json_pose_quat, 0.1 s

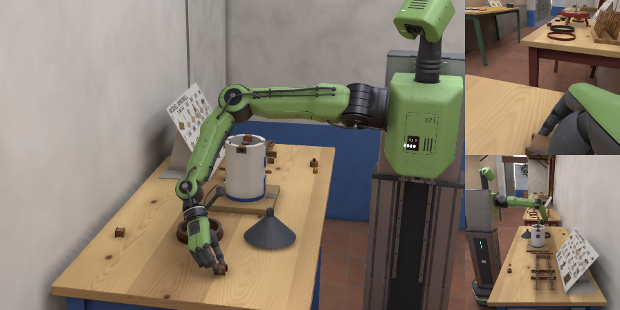R 372 -465 820, -5 50 -87, 99 10 0, 10, tips 15 29 124, 15 64 125, 6 44 71, -10 41 63. Base. Camera 1716 35 1643, -89 -31 -34, -32 95 0
{"arm": {"position": [0.372, -0.465, 0.820], "rotation": [0.192, -0.648, -0.717, -0.174], "gripper": 0.010, "thumb": [0.015, 0.029, 0.124], "index": [0.015, 0.064, 0.125], "middle": [0.006, 0.044, 0.071], "ring": [-0.010, 0.041, 0.063]}, "base": [0.000, 0.000, 0.000]}

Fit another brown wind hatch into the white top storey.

{"arm": {"position": [0.373, -0.465, 0.820], "gripper": 0.000, "thumb": [0.016, 0.038, 0.121], "index": [0.016, 0.056, 0.123], "middle": [0.006, 0.044, 0.069], "ring": [-0.010, 0.041, 0.060]}}
